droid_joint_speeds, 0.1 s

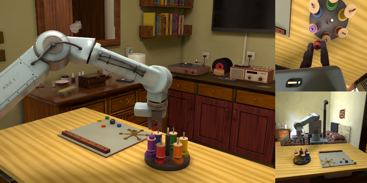R joints 1 49 -40 74 31 77 73, 683 -194 153, 28 18 -94, 56 -83 1, 20. Torso joints 529. Base. Camera -86 -806 527, 71 66 -25, 68 -73 1

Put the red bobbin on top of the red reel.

[0.15, 0.06, 0.04, -0.04, 0.02, 0.01, -0.12, 0.79, 0.001, 0.000, 0.000, 0.00]
